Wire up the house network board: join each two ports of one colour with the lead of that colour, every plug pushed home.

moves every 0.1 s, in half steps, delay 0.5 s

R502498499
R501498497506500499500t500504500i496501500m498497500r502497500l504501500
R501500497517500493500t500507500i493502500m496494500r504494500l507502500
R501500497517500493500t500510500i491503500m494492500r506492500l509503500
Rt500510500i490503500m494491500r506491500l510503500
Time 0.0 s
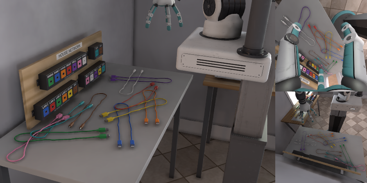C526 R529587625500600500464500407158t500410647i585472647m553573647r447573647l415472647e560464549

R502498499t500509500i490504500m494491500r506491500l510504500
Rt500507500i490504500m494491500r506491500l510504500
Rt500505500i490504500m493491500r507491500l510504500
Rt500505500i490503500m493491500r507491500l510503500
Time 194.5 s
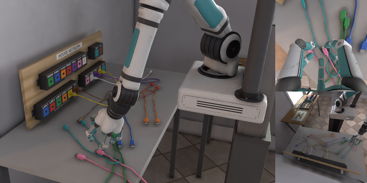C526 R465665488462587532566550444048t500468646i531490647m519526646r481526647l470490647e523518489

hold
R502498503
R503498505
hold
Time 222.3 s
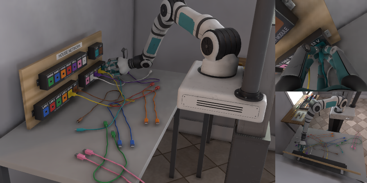C526 R455667674409534525533594491006t500485644i513500645m505508643r495507642l491497646e538566601

R493498499
R494498501
hold
hold
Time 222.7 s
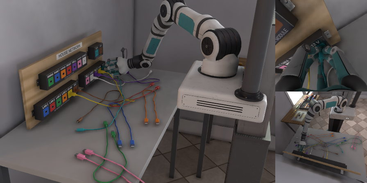C526 R454667674409534525533594491006t500485644i512501645m504508643r494507642l491497646e538567601

R499498498t500525481i462508464m481471468r520474471l538513462
R501498497t500518488i471506477m486479480r514482482l528510475
Rt500505498i491499494m498495496r503497497l507503493
R501498497t500496502i505495501m506506503r495508504l492498500
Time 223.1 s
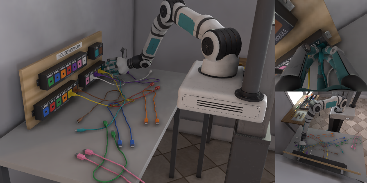C526 R454667674409534525532594491006t500486644i512501645m504508643r494507642l491497646e538567601

R503498496t500495502i507494501m508508503r494510504l490497501
R506496494t500494502i507493501m508508503r496508503l490497501
R510496494t500494503i505494501m504504502r498504502l494498502
R512498493i501498501r499501501
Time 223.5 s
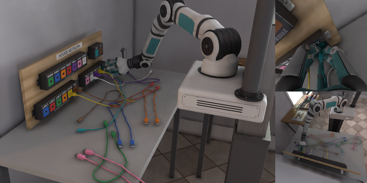C526 R454667674409534525532594491007t500485644i513501645m505509644r494507643l490497646e538567601

Rt500500501m499499500
Rt500502499l500501500
Rr500501500
hold
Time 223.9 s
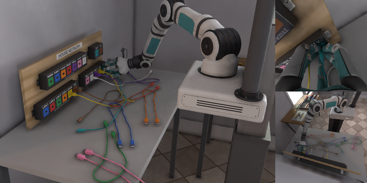C526 R455667674409534525532594491024t500480647i520494646m512517647r489516646l481494646e538566601

Rt500503500i498501500m499498500r502499500l502501500
Rt500505500i494502500m497495500r503496500l505502500
Rt500505500l505502500
Rt500505500i494502500m496495500r503495500l506502500
Rt500500499i498501499m496495499r503495499l506502499
Ri499500499m496495500r504495500l506502500
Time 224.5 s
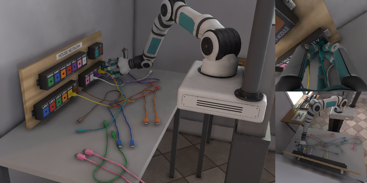C526 R456667674409534525533594491024t500480647i519494647m512516647r488516647l481493647e539566601

Rt500499499m499499499r504495499l506502499
Rl501501500
Ri497501499m497497498r503496499l503501498
Rt500512493i481507488m487483487r511484487l519507487
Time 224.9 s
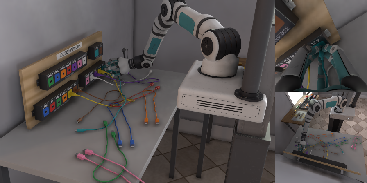C526 R456667674409534525532594491014t500485647i515495648m509511647r491512647l486495647e539565601

Rt500524485i466511474m478471473r520472472l533512472
Rt500531476i458514459m474465458r524466457l541515458
Rt500529477i459513460m475466459r524468459
Ri460512462r523468461l539515460
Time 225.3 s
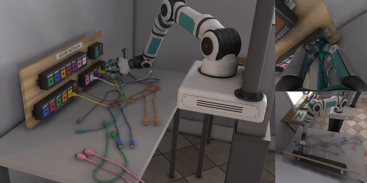C526 R456667674409534525533594491012t500483647i516495648m508510647r494509648l489496648e539566601

Rm475466460
R501498497t500528479
R499498498
R496498500
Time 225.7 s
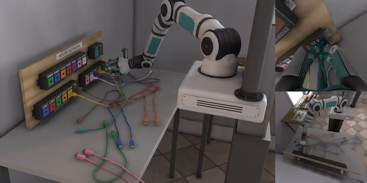C526 R456667674409533525532594491005t500486645i514497646m506508646r495506646l492496646e539565601

R491500500
R489500501
R489498501
hold
hold
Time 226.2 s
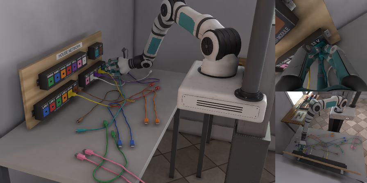C526 R456667674409534525532594491005t500486645i514497646m506508646r495506646l492496646e539566601

R497498499
R501498497t500521485i468509472m480473471r518475472l530511471
R504498495499502498500t500506496i487502491m494492491r505493491l509504491
R509498495499504498500t500493501i505497499m506508499r493510500l490498499
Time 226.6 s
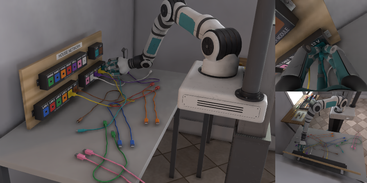C526 R455667674409534525532594491005t500486645i514497646m506508646r495506646l492496646e538566601

R510498494499504498500t500491502i509496501m508511501r491513501l486497501
R512496493499504498500t500490502i509495501m509512502r490514502l485497502
R511494496501506497500m506508502r492511502l490498502
R511496496500506496500t500499501i502499501m502503501r495508502l497499501
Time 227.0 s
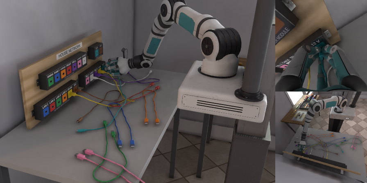C526 R455667674409534525533594491006t500486645i514497646m506508646r495507645l491496646e538565601

R510498494t500501500m499500500l501500500
R509496495499504498500i499501500m499499500r499502501
hold
Rr501498500
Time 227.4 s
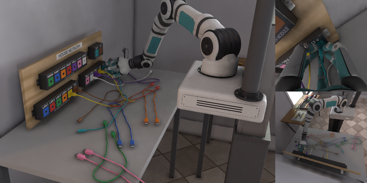C526 R457667673411536529534593489032t500476647i522492646m514519646r486520646l477493646e539563600

Rr502497500
Rr502497500
Rt500502500i498501500m499499500r501498499l501500500
Rt500505500i495502500m497496500r503496499l504501500
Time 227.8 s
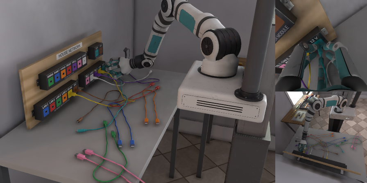C526 R459667673413537531535593487035t500477647i522493647m514519647r483524647l478493646e539560599

Rt500505500r504495499
Rt500505500i495501500m497496500l504501500
Rt500505500i495501500m497495500r503496500l505501500
Rt500505500i495502500m497496500r499501500l505501500
Rt500505500i495502500m497495500l505502500
Rt500505500i494502500m497495500l505502500
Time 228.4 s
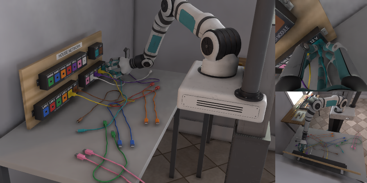C526 R459667673413537531535593487026t500481647i519494647m512517647r486519647l480494647e539560599

Rt500505500i494502500m497495500l505502500
Rt500505500i494502499m496495499l505502500
Rt500506499i492502501m496494500l506502499
Rt500507499i492502501m495493501l507502500
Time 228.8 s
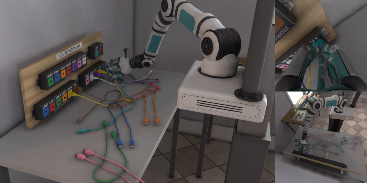C526 R459667673413537531535593487017t500486647i514496647m509512647r488517646l485495647e539560599

Rl508502501
Rt500506497i490503496m497492496r502497499l508501498
Rt500508496i487503494m495489495r504494498l509501494
hold
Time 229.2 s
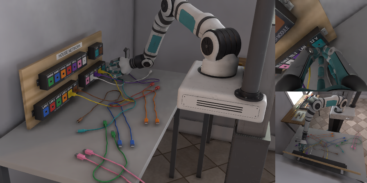C526 R459667673413537531535593487013t500490648i511497649m505509648r487518647l489497648e539560599

hold
R499496498i489503495m497491496r502498499
R497496499t500506496
R494494501l508501496
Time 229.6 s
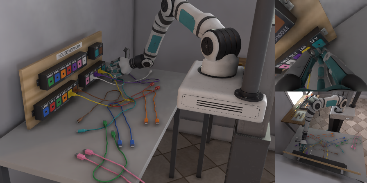C526 R459667673413537531535593487008t500491648i509498651m501507650r488516646l491499650e539560599

R494494501i489503495m497491496
R489494501
R483494503
R480494504i490503495m497492496l508501496
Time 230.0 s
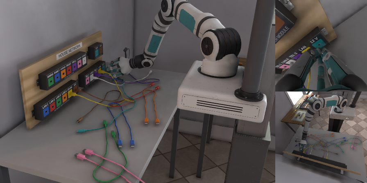C526 R459667673413537531535593487005t500492648i509499651m501506650r489514645l490499648e539560599

R480492504
R488492502m496492496
R489494501t500505497l508501496
Rt500505497i491501496l508501495
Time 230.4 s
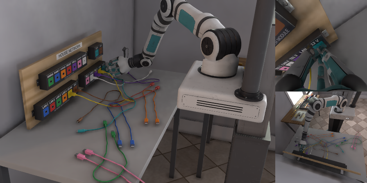C526 R456666674413537531535593487005t500492648i509499651m500506650r489514645l490499648e537561599

Ri492500496m497492496
R496494500501500497500t500504497i493501496m496493496l507500496
R514482492496500489500t500499498i499499498m498497498r501500499l502499497
R539468483492500477500t500490500i509496499m504506500r499503501l493496499
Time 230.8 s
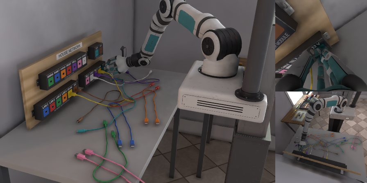C526 R454666675413538531535593487006t500492647i508501650m498507649r488514646l489499648e537562599

R567462472488508466500t500484499i516493497m511515500r498504501l487494499
R581466464482518460500i515494497m510513498r499504501
R582480462479528459500t500491500i511495498m510510498
R575494463480534461500i505497499l497498500
R562502468483532469500i501499500m504502500
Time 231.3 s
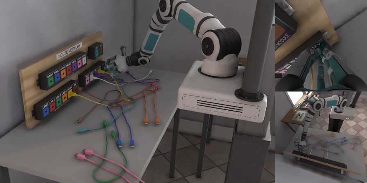C526 R456664674415544530541590485007t500491647i510500650m499506649r488514645l489498647e538554597

R548502476485526476500t500501500i499499500m503501500
R531502483489518483500t500501500m502500500
R519500489492510490500
R510500494i499500500m501500500
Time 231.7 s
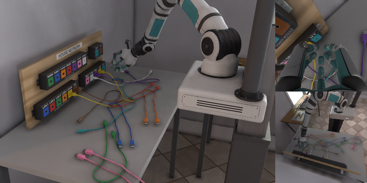C526 R473659667436569535560572466028t500476646i524494647m508518647r487518647l477493647e541534588

R505500497499502498500m501500500l501500500
Ri499500500
R501498497i499500500m501500500
hold
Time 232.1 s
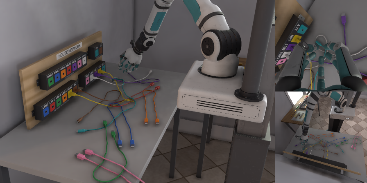C526 R482660663454581537563559449029t500477646i524493647m512519647r487518647l477493647e541529584

hold
R500496488500480500500
R500494479499458498500
R502494474499442498500
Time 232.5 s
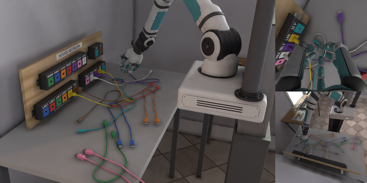C526 R483661663456582536563557448030t500477646i523493647m513518647r487518647l478493646e541529584

R499494469498432497500
R498496467498430497500
R498496467500430496500
R499496466500430496500
R498494467500430496500
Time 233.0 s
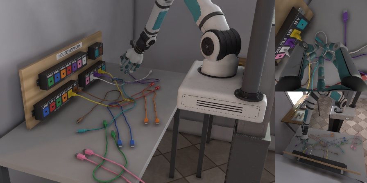C526 R483660660450583526573556462030t500477646i522493647m513519647r487518647l478493646e544530585

R495496466501430497500
R495496466501428497500
R495498466501428497500
R495500466501430497500
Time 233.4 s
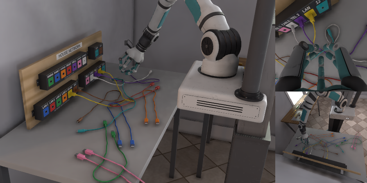C526 R482659652446584498584554504030t500477646i522493647m513519647r487518647l478493646e545534589

R494502464503432496500
R494502464503430498500
R492502465503430498500
R493504467503432498500
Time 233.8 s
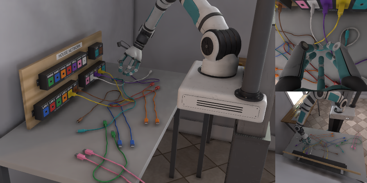C526 R482659644457586472571551548030t500477646i522493647m513519647r487519647l478493646e541540592

R495508471502444499500
R498514476502460499500
R499520487502478499500
R499520494
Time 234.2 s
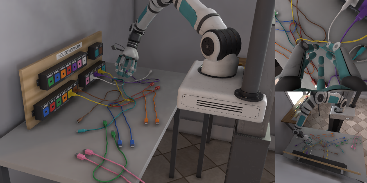C526 R481660637478587456538549579030t500477646i522493647m513519647r487519647l478493646e534546592

R501512497
R502502499
R502498499
hold
